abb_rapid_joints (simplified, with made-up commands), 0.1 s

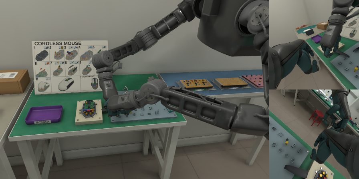R joints 50 8 -61 65 73 -72 -58, 523 62 67, 1 -7 -100, -18 98 -7, 3, tips 17 34 106, 18 60 108, 6 44 74, -10 40 66. L joints 21 53 -43 113 42 -41 41, 514 164 114, 6 -37 -93, -96 22 -15, 10, tips 18 -30 106, 17 -65 108, 6 -44 74, -10 -40 66. Torso joints 423. Base. Camera 586 783 587, -19 -84 -50, -98 19 5
T_ROB_R: MoveAbsJ [49.9,7.7,-60.6,65.3,72.7,-71.9,-58.0], v10, fine, tool0;
T_ROB_R: g_MoveTo 3.3;
T_ROB_R: Set_thumb [17.3,33.7,106.4];
T_ROB_R: Set_index [18.2,60.3,108.2];
T_ROB_R: Set_middle [6.4,43.6,74.2];
T_ROB_R: Set_ring [-9.7,40.3,65.8];
T_ROB_L: MoveAbsJ [20.5,53.3,-42.7,113.1,41.8,-40.8,40.6], v10, fine, tool0;
T_ROB_L: g_MoveTo 9.5;
T_ROB_L: Set_thumb [17.8,-29.5,106.0];
T_ROB_L: Set_index [17.5,-64.6,108.0];
T_ROB_L: Set_middle [6.4,-43.6,74.0];
T_ROB_L: Set_ring [-9.7,-40.0,65.9];
Set_torso [423.0];
Set_base [0.0,0.0,0.0];

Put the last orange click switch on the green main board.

T_ROB_R: MoveAbsJ [49.5,11.1,-60.3,70.3,71.2,-72.8,-53.3], v200, fine, tool0;
T_ROB_R: g_MoveTo 3.5;
T_ROB_R: Set_thumb [17.3,33.5,106.8];
T_ROB_R: Set_index [18.2,60.6,108.4];
T_ROB_R: Set_middle [6.4,43.6,74.3];
T_ROB_R: Set_ring [-9.7,40.3,65.9];
T_ROB_L: MoveAbsJ [17.8,54.7,-45.5,116.8,35.2,-32.0,32.4], v150, fine, tool0;
T_ROB_L: g_MoveTo 9.7;
T_ROB_L: Set_thumb [17.8,-29.4,106.0];
T_ROB_L: Set_index [17.4,-64.2,107.9];
T_ROB_L: Set_middle [6.4,-43.6,74.1];
T_ROB_L: Set_ring [-9.7,-39.9,65.4];
Set_base [0.1,0.0,0.0];
